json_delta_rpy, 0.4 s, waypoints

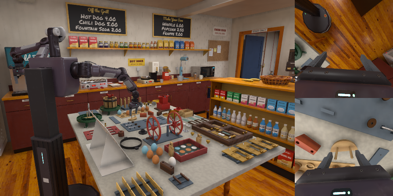R 607 -372 64, 8 17 -98, -92 40 0, 74. L 238 569 403, 0 0 -100, 0 100 0, 110. Base. Camera -1041 -986 621, 94 26 -22, 27 -96 -1

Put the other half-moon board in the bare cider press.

{"right": {"position": {"x": -0.4, "y": 0.3, "z": -4.3}, "rotation": {"roll": 0.0, "pitch": -0.1, "yaw": 0.0}, "grip": 0.31}, "left": {"position": {"x": -0.5, "y": -0.3, "z": 0.2}}, "base": {"forward": -0.1, "left": 0.0, "turn_left": 0.0}}
